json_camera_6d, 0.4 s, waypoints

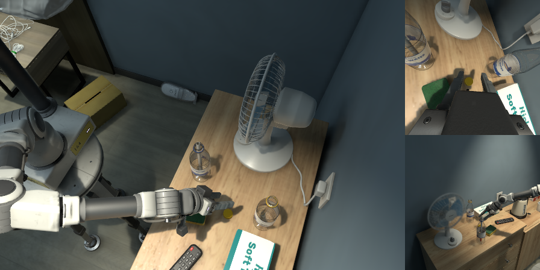R 63 192 959, 61 12 78, 70 38 -60, 41. Camera 1032, -4 -49 -87
{"arm": {"position": [0.063, 0.192, 0.959], "rotation": [0.375, -0.915, -0.148, 0.698, 0.384, -0.604], "gripper": 0.041}}

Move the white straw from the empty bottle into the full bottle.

{"arm": {"position": [0.044, 0.150, 0.930], "rotation": [0.033, -0.975, 0.220, 0.757, -0.119, -0.643], "gripper": 0.041}}
